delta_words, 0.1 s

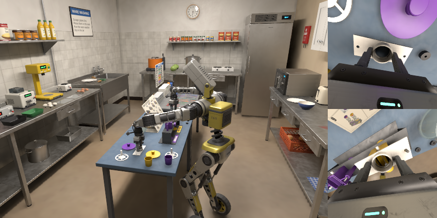R 82 682 1961, 0 100 0, 48 0 88, 70. L -213 854 1556, 0 100 0, 23 0 97, 55. Base. Camera 875, -1 32 95, 100 2 0

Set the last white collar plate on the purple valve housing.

R right 2 up 17 away 1 L right 3 up 20 away 2 close 10 B500500500
